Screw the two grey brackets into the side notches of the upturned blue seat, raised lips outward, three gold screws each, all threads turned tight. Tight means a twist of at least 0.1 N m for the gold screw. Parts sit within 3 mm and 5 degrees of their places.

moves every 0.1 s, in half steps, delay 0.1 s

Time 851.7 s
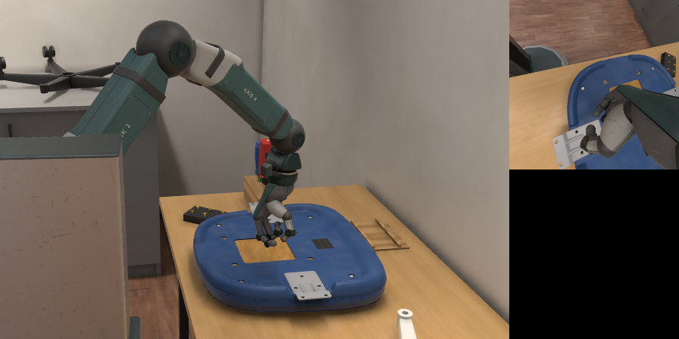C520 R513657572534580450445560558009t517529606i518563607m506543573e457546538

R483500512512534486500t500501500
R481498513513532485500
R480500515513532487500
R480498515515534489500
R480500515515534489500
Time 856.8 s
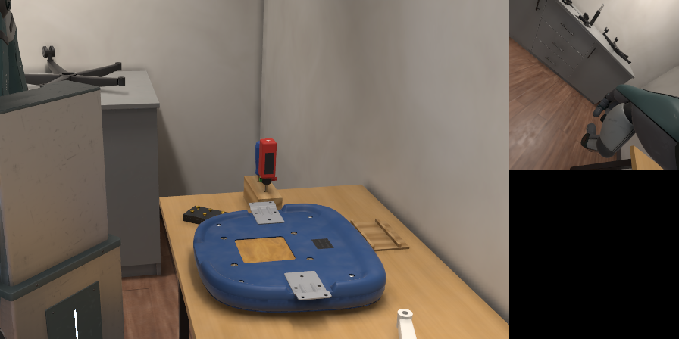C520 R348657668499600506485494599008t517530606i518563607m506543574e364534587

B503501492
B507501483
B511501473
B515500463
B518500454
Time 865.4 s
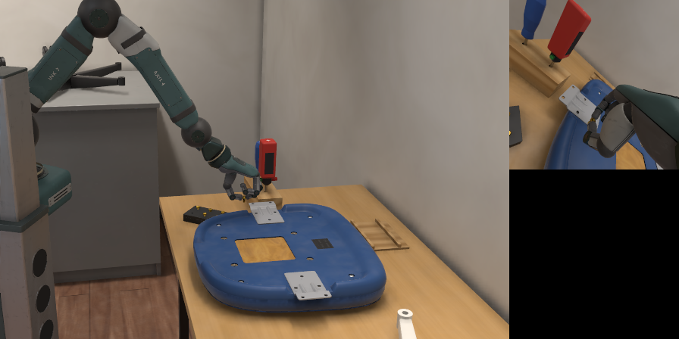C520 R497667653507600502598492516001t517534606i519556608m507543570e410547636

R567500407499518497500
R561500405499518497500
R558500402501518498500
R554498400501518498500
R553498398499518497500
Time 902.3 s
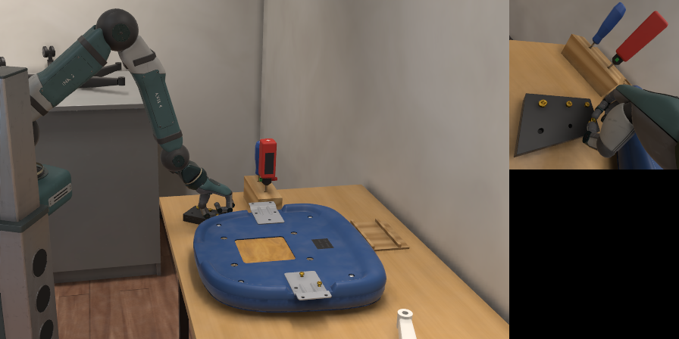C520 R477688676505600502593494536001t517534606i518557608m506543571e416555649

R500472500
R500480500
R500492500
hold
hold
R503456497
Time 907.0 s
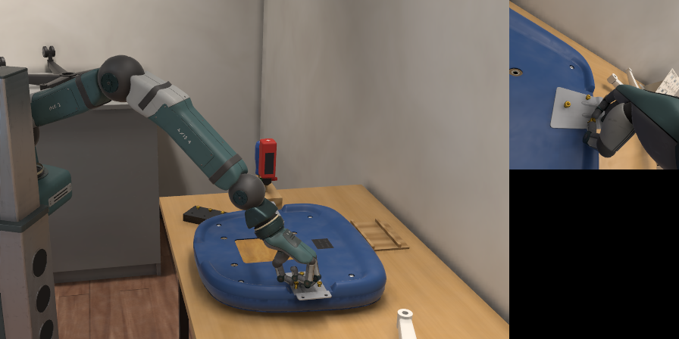C520 R523678563500600500592500462001t517534607i518557608m506543570e428574598

R500502500
hold
hold
hold
R500502500
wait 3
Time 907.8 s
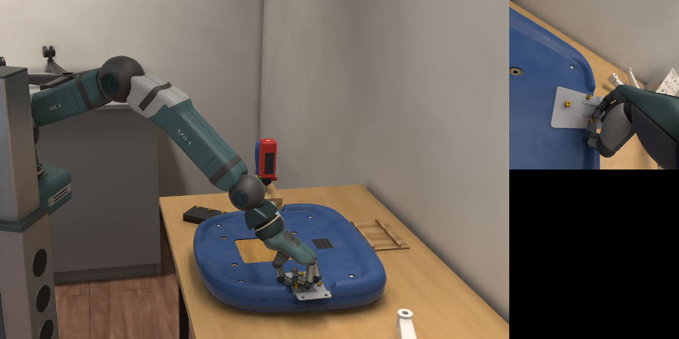C520 R523678563500600500592500462001t517534607i518557608m506543570e429574598

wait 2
Rt500501500i500499500
Rt500498500i500502500
Rt500497500i500503500
hold
Rt500499500
Rt500501500
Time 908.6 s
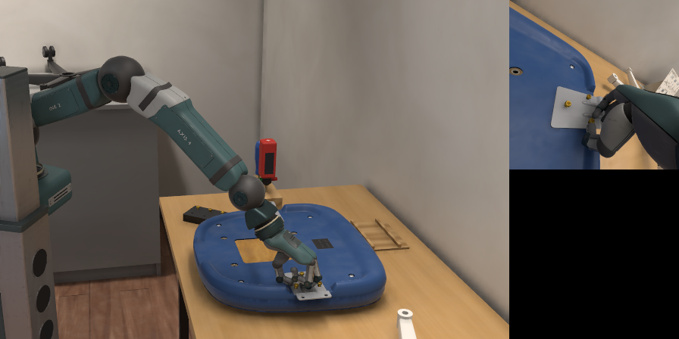C520 R523678563500600500592500462004t517532607i519560608m506543570e429574598

hold
R500496500t500499500i499503500
R500492500
R499482497i499504500m500500501
R494470492i500502500m500500502
R495470490500502500500
Rm500500502
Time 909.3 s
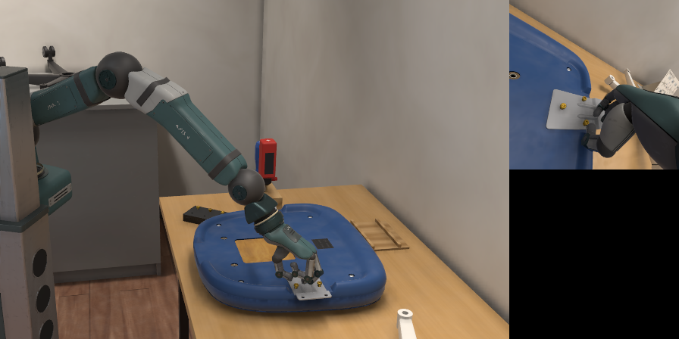C520 R523673562500600500592500462008t517531607i518564608m506543572e427571598

Rm500500502
hold
Rm500501501
R498484512500498500500
R494458534500494500500
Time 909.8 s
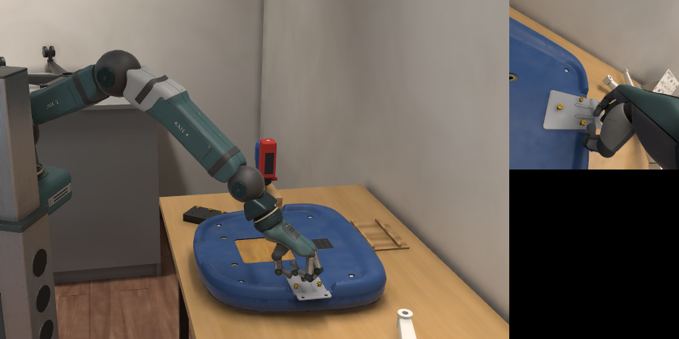C520 R523673562500600500592500461008t517530607i518564608m506543574e427571598

R492450565500490500500
R490470590500486500500
R489494604500484500500
R487500610501484498500
R486500612501484498500
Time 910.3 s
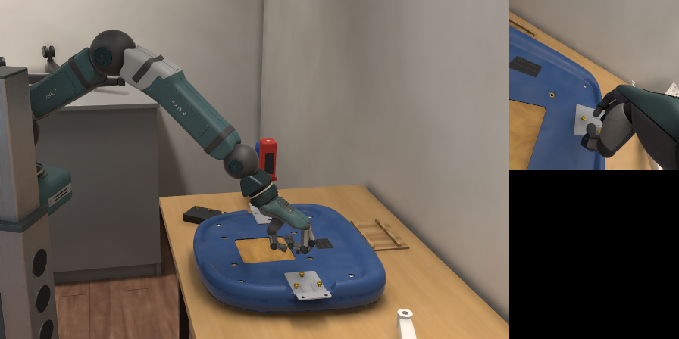C520 R520666584501600500596499473008t517530607i518564608m506544574e423560608

R486500612500482500500
R484500611500482500500
R480498612500482500500
R474500610501482498500
R470500608501482498500
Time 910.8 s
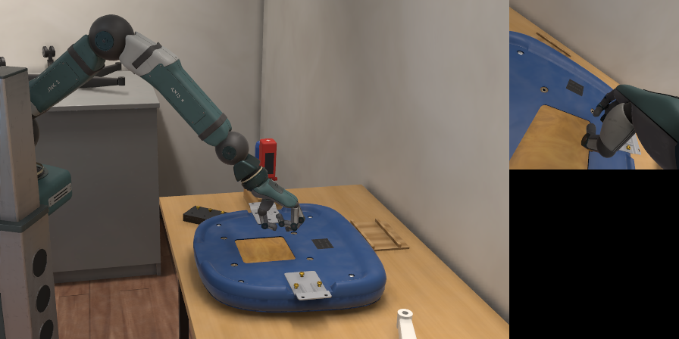C520 R516665609502600500599498487008t517530607i518564608m506544574e420556617

R467500607500482500500
R462500608500480500500
R458500606500480500500
R455500603501480498500
R450500601501480498500
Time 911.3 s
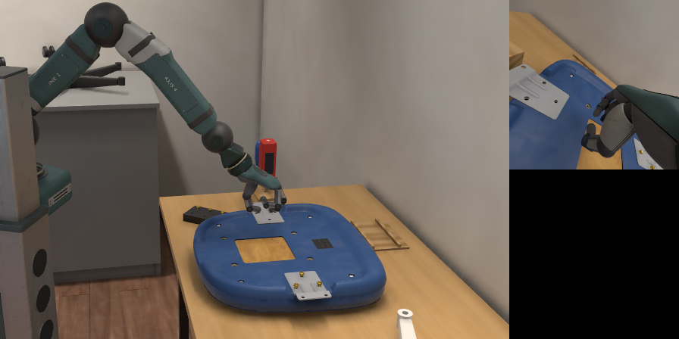C520 R505665638503600500600497506008t517530607i518564608m506544574e414549629

R446500600500480500500
R443500597502480501500
R439500595502480501500
R434500591503480499500
R430500590501480498500
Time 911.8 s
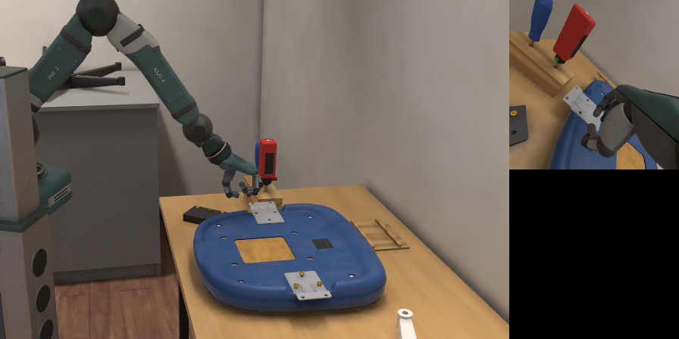C520 R490666661504600501597496523008t517530607i518564608m506544574e408545638

R427500587501478498500
R424500584500478500500
R421504580502478501500
R422508578502478501500
R431528569502480501500
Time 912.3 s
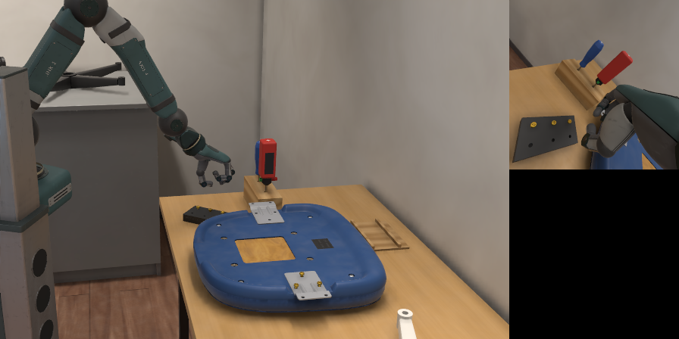C520 R473666680505600502592495540008t517530607i518564608m506544574e401542644

R447556554502486501500
R467572533502490501500
R486566516
R494544506
R497520503
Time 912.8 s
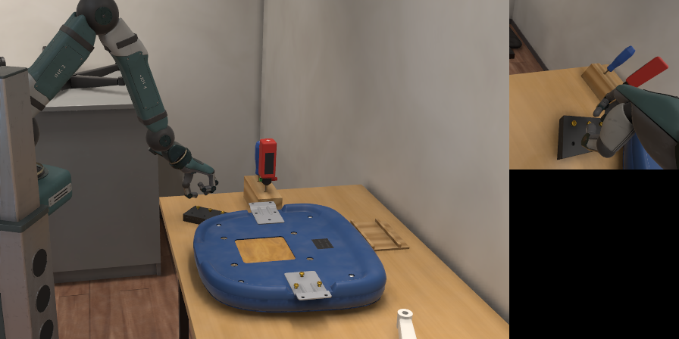C520 R464680689505600503587494548008t517530607i518564608m506544574e407549653

hold
R500500500500500500500
hold
R499508504500498500500
R495522515500496500500
R491532518500496500500
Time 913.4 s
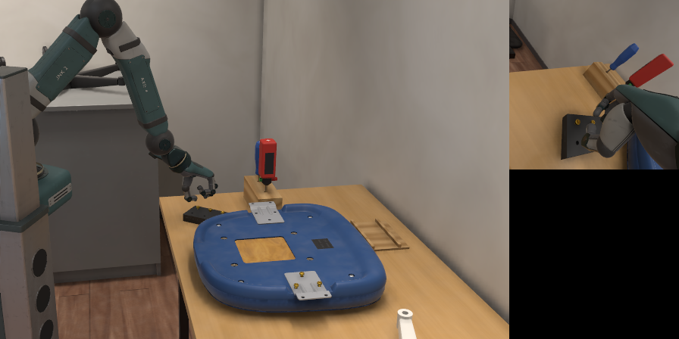C520 R463682690505600503587494549008t517530607i518564608m506544574e408551655

R493528513
R495520507500498500500
R499514504
R499516502
R500514500
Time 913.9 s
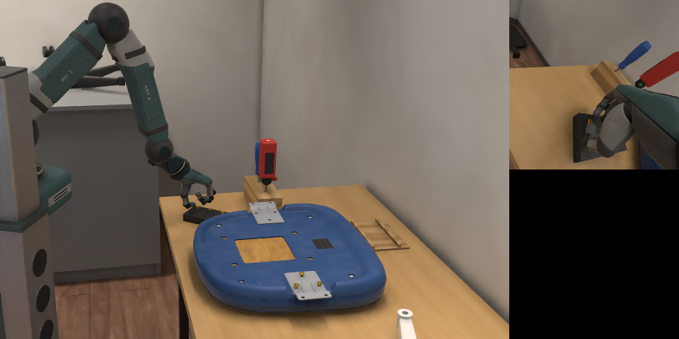C520 R462688692505600503586495551008t517530607i518564608m506544574e411554657

R500512500
hold
hold
Rt500505500i500495500
hold
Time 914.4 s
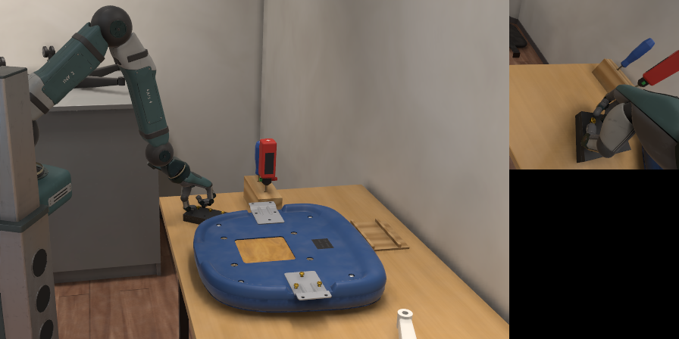C520 R462690692505600503586494551007t517531606i518563608m506544574e412556658

Ri500495500
Ri501495500
Ri500500499
Rt500497500i500499499
R498502499m500500498
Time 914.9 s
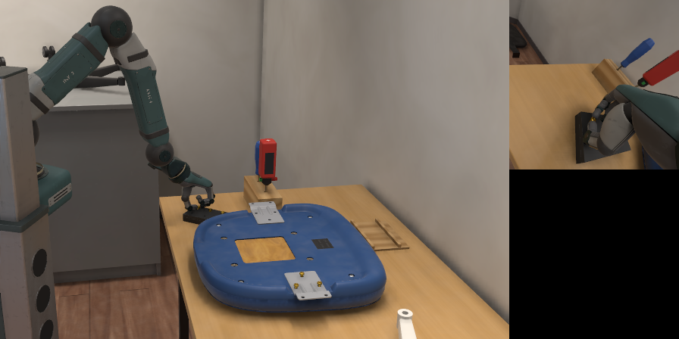C520 R462690692505600503586494551001t517535606i518559608m506544574e412556658

R500498500t500498500i500498500
R500492500m500500497
R500486500
R500482500i500499500
R500474500t501501500
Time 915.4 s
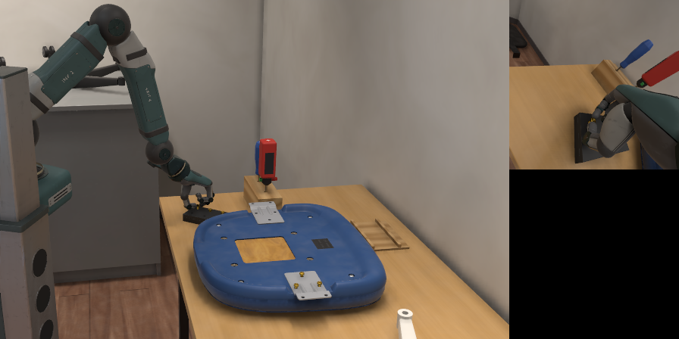C520 R462688692505600503586495551003t517533606i518558608m506544571e411555658

R500470500
R500480500i500499500
R500492500t500501500
Ri500498499
hold
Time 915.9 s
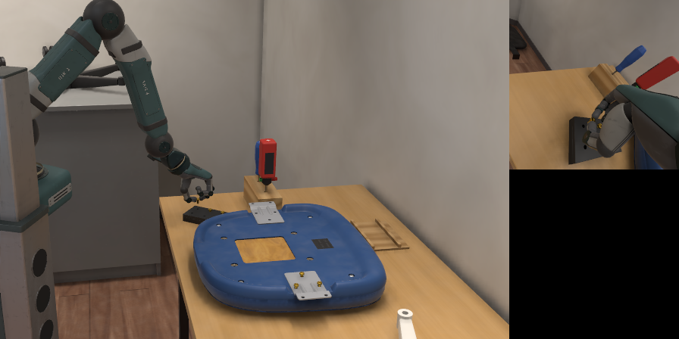C520 R462684692505600503586494551002t518534606i518557608m506544570e408551656

R500492500
R503458499
R508424494500502500500
R529416483501508498500
R553432470501512498500
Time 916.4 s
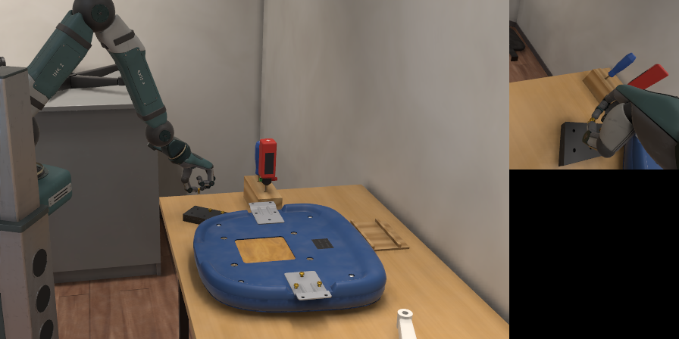C520 R464672691505600503587494549001t518534606i519557607m506544570e401544651

R576462459501516498500
R587484452501518498500
R593498448501518498500
R593500446501518496500
R593500446501516496500
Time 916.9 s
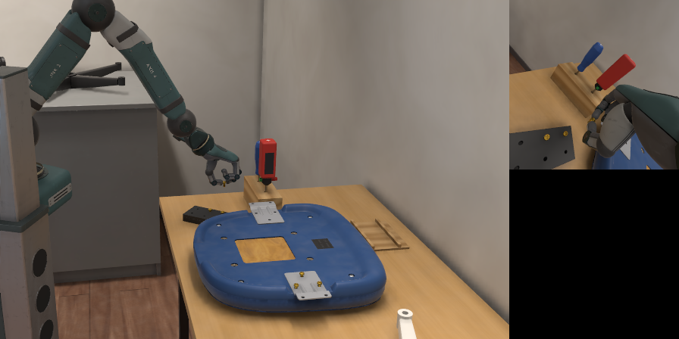C520 R483666681507600503593493537001t518534606i519557607m506544570e405545646

R591500445501516496500
R591500445501514496500
R591502445499514496500
R586510448499512496500
R575520454501510496500
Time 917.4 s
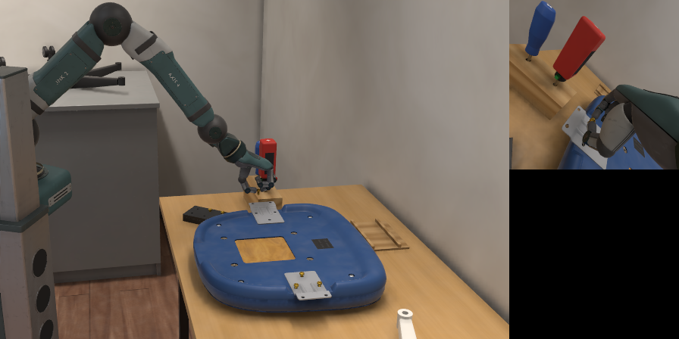C520 R509667666510599502597490523001t518534606i519557607m506544570e418554641

R547534470501508498500
R520540486
R504530495
hold
R501500498
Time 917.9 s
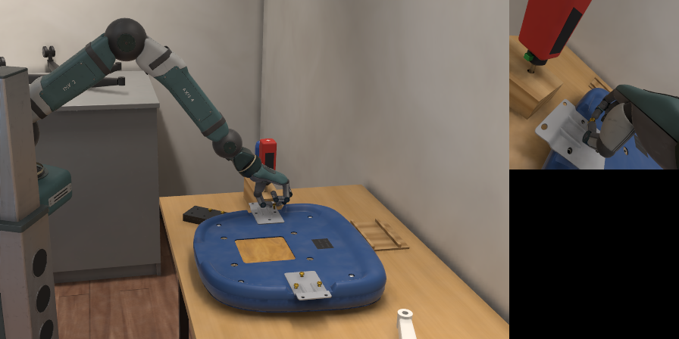C520 R515674662511599502597489520001t518534606i519557607m506544570e424560640

hold
R500500500
R501504504
R501508509500498500500
R502510511
R501510509
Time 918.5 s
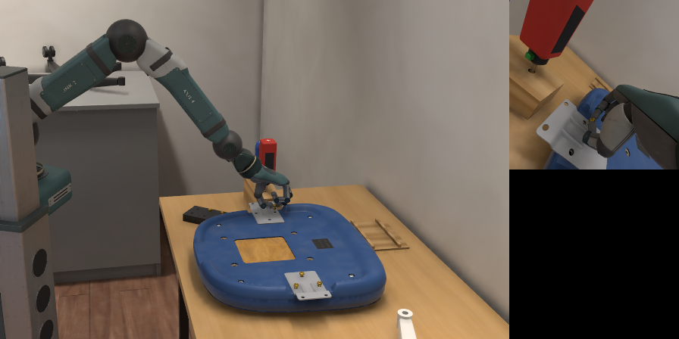C520 R516676664511599502597489520001t518534606i519557607m506544570e424561640

R499510504
R499508502
hold
hold
hold
R498504499
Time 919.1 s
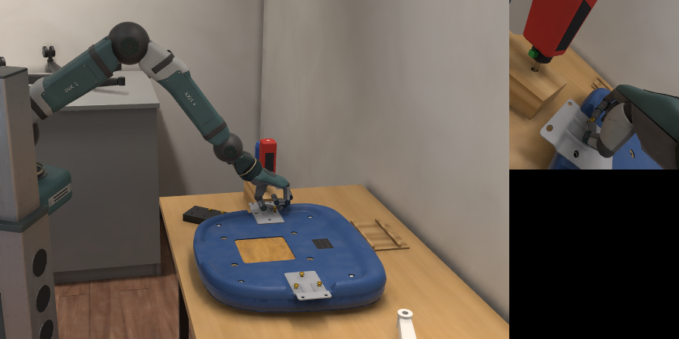C520 R516677664511599503597489521001t518534606i519557607m506544570e425563641

R498506499
hold
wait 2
Ri500499500
Rt500501500i500499500
Rt500498500i500502500
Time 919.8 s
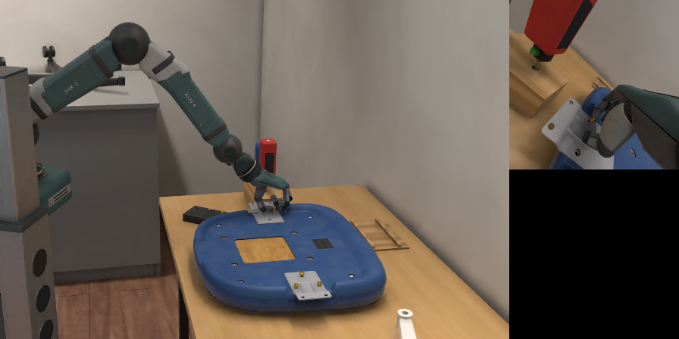C520 R516678664511599503597489521001t518534606i519557608m506544570e425563641

Rt500497500i500503500
hold
Rt500499500i499503500m500500501
Rt500501500m500500502
hold
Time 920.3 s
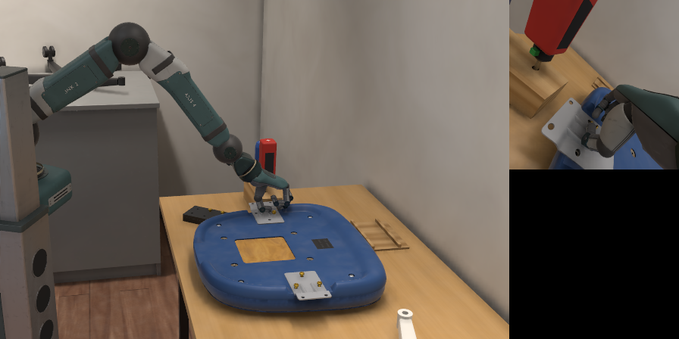C520 R516678664511599503597489521006t518531606i518560608m506544571e425563641

R500496500t500499500i500503500m500500502
R500492500m500500502
R499482496
R501470490
R502472488500502500500
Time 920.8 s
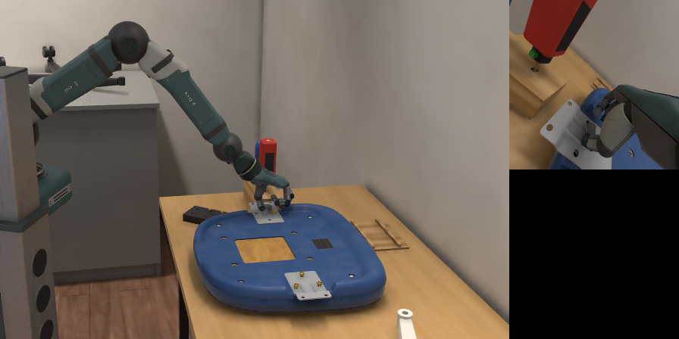C520 R516675664511599502597489520008t518530606i518564608m506544574e424561640

R502484494
R501496498
hold
hold
R501502498510512501500
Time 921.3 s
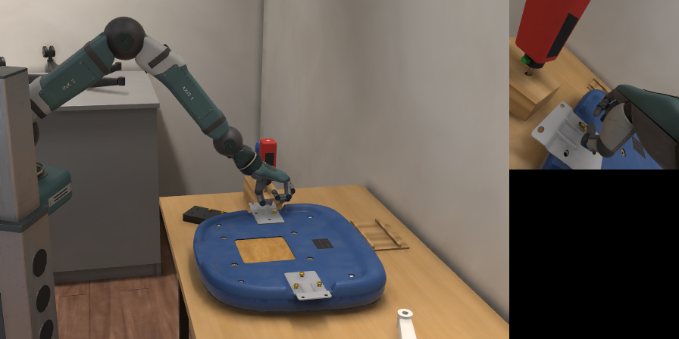C520 R516672662511599502597489520008t518530606i518564608m506544574e423560640

R499504496520522505500
R498504495523528506500
R498504495523528506500
R498506495525528507500
R498506495525528507500
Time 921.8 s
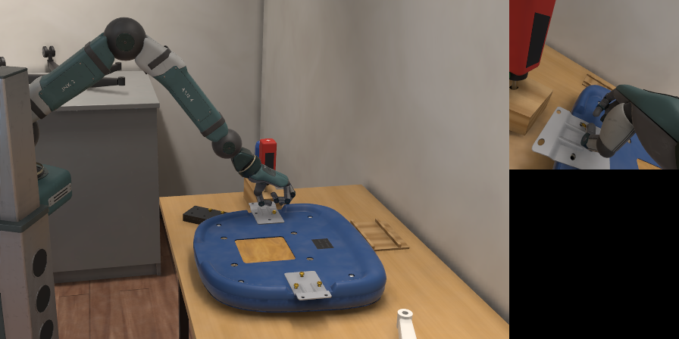C520 R515674662509598519600492495008t518530606i518564608m506544574e424560639

R497506497523528506500
R497504497523528506500
R498504495521526505500
R498504495520524505500
R499506497516518503500
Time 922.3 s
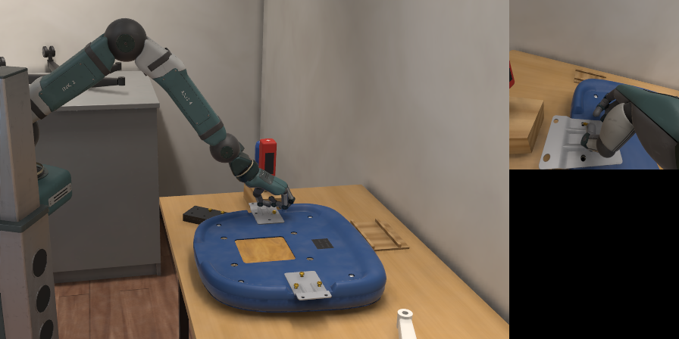C520 R515674662510593535596500473008t518530606i518564608m506544574e424560638

R499506497510512501500
R499508497506506502500
R499510497
R500512500
R500512500501500498500
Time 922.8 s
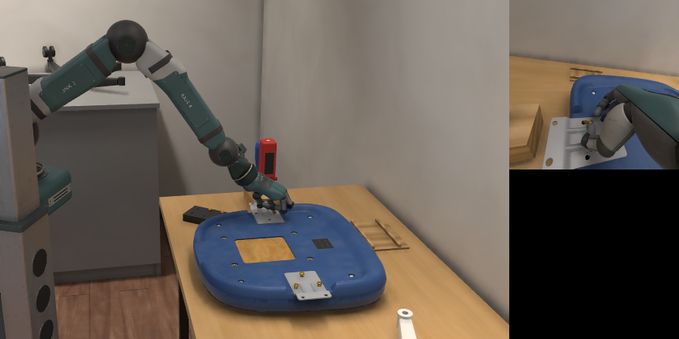C520 R515677662512591540594504465008t518530606i518564608m506544574e425562638

R500512500
R500510500
R500506500
R500502500
hold
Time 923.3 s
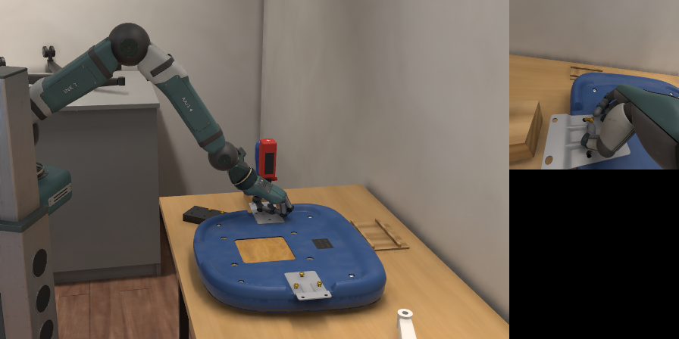C520 R515679662512591541594503465008t518530606i518564608m506544574e426563638

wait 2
Ri500495500
hold
Ri501495500
Ri501495500
Ri501495500
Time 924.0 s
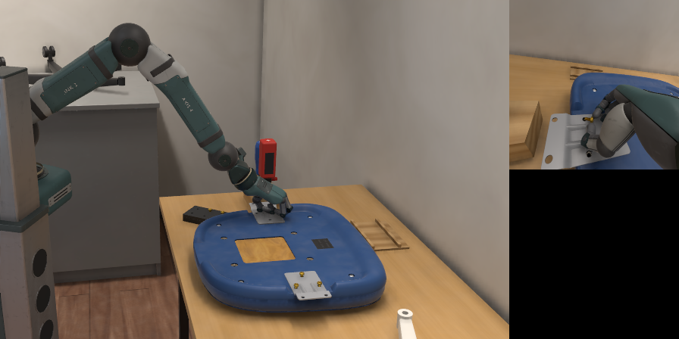C520 R515679662512591540594503465006t518530606i519559608m506544574e426563638

Ri500495500
Ri500495500
Rt500502500i500499499
Rm500500498
Rt500503499i500500499
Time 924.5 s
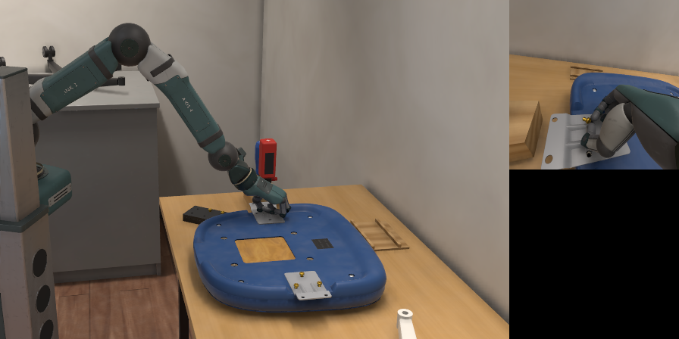C520 R515679662512591541594503465003t518531606i519553608m506544574e426563638

Rm500500497
Rt500501500
hold
Rt500501500
Ri500499500
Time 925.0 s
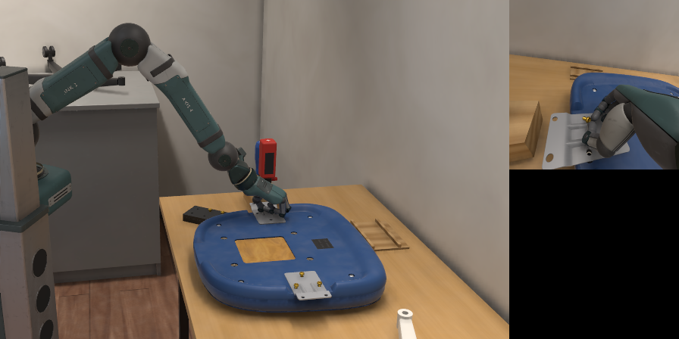C520 R515679662512591541594503465000t518533606i519553607m506544571e426563638

hold
hold
hold
Ri500499500
Rt500505501i500499501m500500504
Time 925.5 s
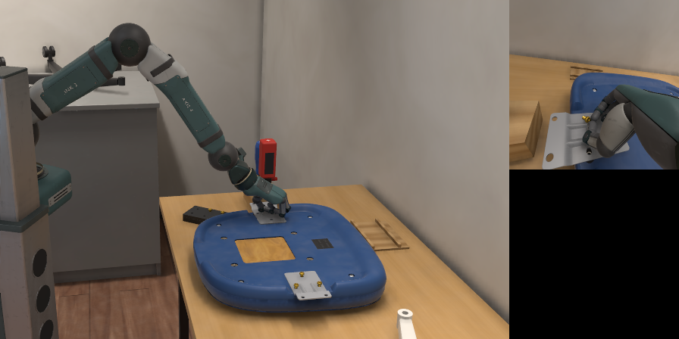C520 R515679662512591541594503465000t518534606i519552607m506544571e426563638

hold
Rt499500500m500500503
Rt500499499i500499499m500500499
Rt500500499i501498499m500500498
Ri500498499m500500497
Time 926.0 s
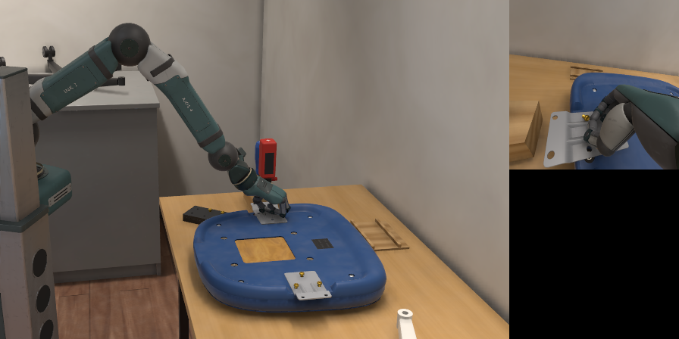C520 R515679662512591540594503465000t518536606i519551608m506543574e426563638

hold
hold
R500498500t500501500m500500499
R501496498
R501492498
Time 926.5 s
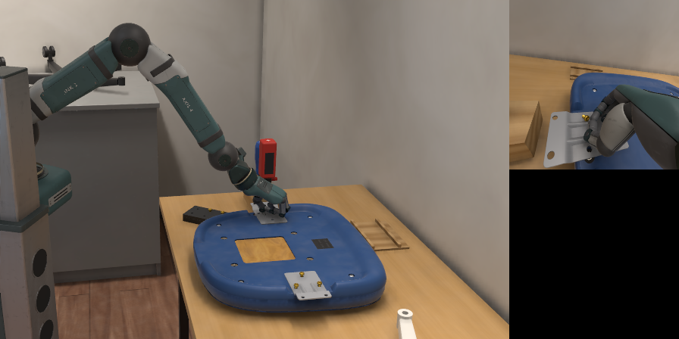C520 R515679662512591540594503465000t518537606i519550607m507543570e426563638

R501490498t500501500
R501486498
R501484498
R498486499t500499500i500503500m500500501
R498488499t500495501i499509501m500500502
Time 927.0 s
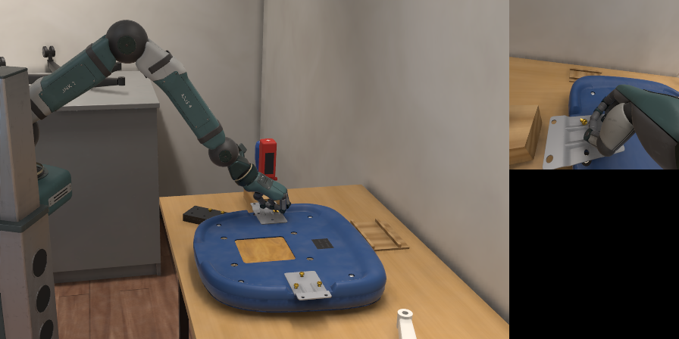C520 R515676661513591540594503465000t518537606i519550607m507543570e425561638

Rt500493501i499513501
Rt500494501i499511500m500500502
Rt500496500i499506500m500500502
hold
hold
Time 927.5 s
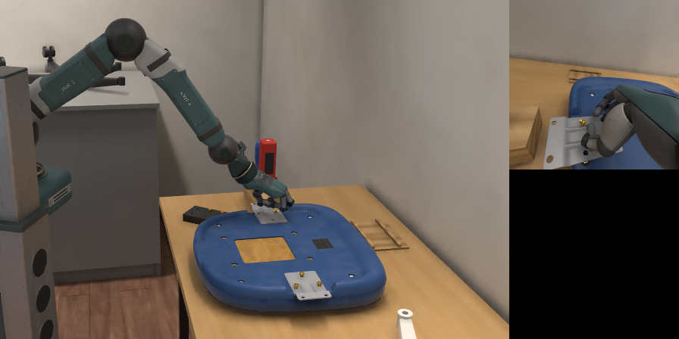C520 R515674661512591540594503465009t518530607i518564608m507543574e424560638

hold
R497480509493490502500
R493462521485480501500
R488462528481472500500
R486476529478470501500
R487484531478468501500
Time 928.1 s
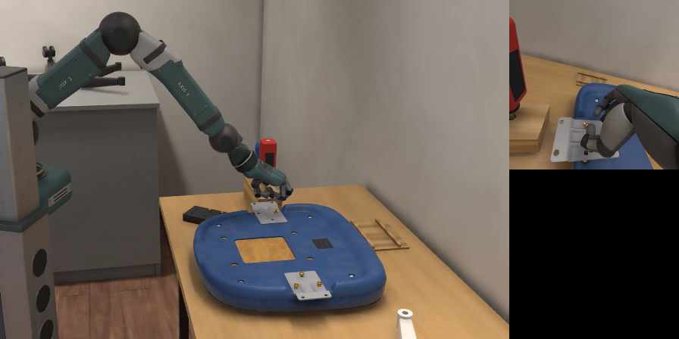C520 R512668665506595530598500481009t518530607i518564608m507543574e420556639

R489482532479468499500
R486482533479468499500
R487484531479466499500
R488484530479468499500
R486484529481470500500
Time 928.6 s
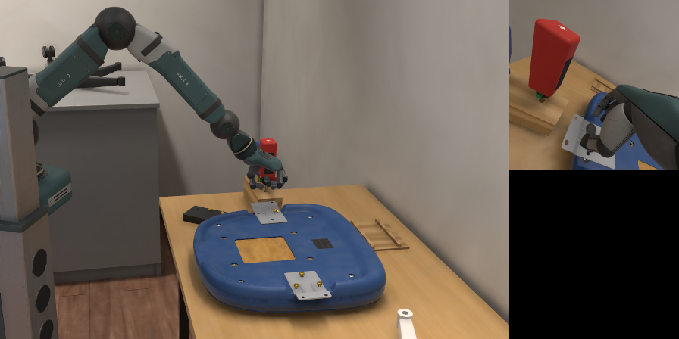C520 R509665672501599514600498508009t518530607i518564608m507543574e418554642

R488488523485476499500
R491492518489482500500
hold
hold
hold
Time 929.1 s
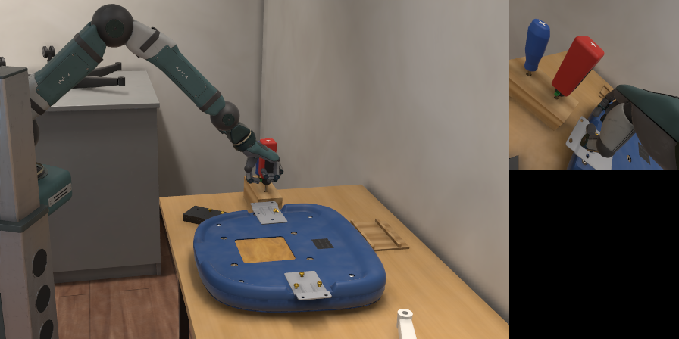C520 R507662676499600504597500523009t518530607i518564608m507543574e416553644

hold
Rt500497504i499504506
Rt500487514i497517515
Rt501475518i497532516
Rt499466512i499535508
Rt498471503
Rt497483498i501510498
